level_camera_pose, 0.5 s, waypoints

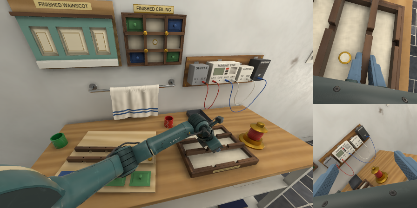R 520 92 51, 31 7 95, 86 40 -31, 110. L 284 444 358, 60 79 11, 18 0 -98, 13. Base. Head 21 30. Camera 500, 0 50 87, 100 0 0
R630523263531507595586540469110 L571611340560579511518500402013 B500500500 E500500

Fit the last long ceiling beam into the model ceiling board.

L571612340562577511518500402000
